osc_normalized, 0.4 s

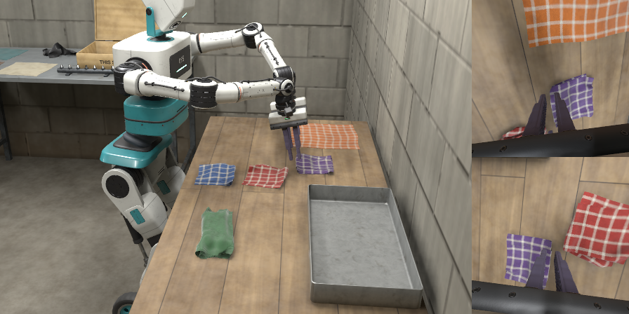R 605 -94 60, 20 4 -98, -96 -17 -21, 18. L 584 14 60, 24 -16 -96, 96 17 21, 18. Base. Camera 914 -1910 876, -25 88 -41, 96 28 0

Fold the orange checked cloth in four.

[-0.052, 0.018, 0.035, -0.003, 0.026, 0.001, 0.48, -0.051, 0.145, 0.038, 0.002, 0.067, 0.249, 0.09, 0.000, 0.000, 0.000]
